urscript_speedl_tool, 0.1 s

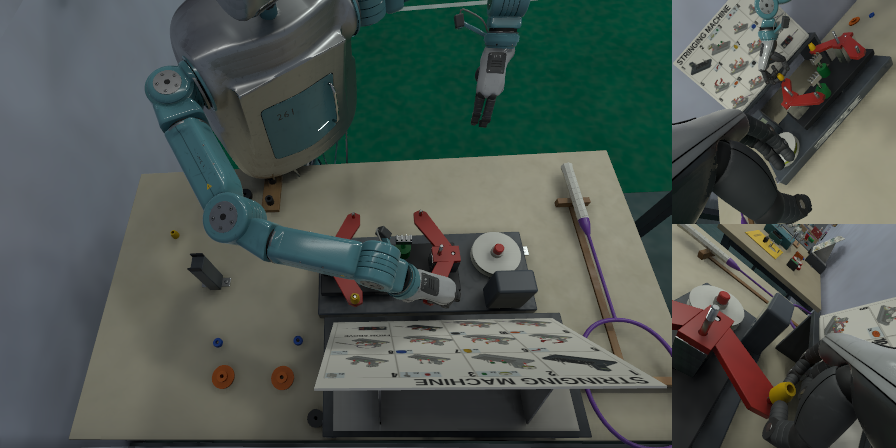R 123 822 255, 2 100 2, 98 -2 -18, 6, tips 17 32 106, 18 62 108, 7 44 66. L 257 708 649, 0 100 0, 15 0 99, 40, tips 15 -19 124, 24 -74 125, 6 -74 125. Base. Camera 972, -8 88 47, 100 9 0

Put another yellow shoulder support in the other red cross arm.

speedl(in_tool([-0.001, 0.000, 0.034, 0.00, 0.00, 0.00]), a=5) # right
rq_move(255) # right
set_thumb([0.000, 0.000, 0.000]) # right
set_index([0.000, 0.000, 0.000]) # right
set_middle([0.000, 0.000, 0.000]) # right
speedl(in_tool([0.000, 0.000, 0.000, 0.00, 0.00, 0.00]), a=5) # left
rq_move(148) # left
set_thumb([0.000, 0.000, 0.000]) # left
set_index([0.000, 0.000, 0.000]) # left
set_middle([0.000, 0.000, 0.000]) # left
set_base([0.000, 0.000, 0.00])
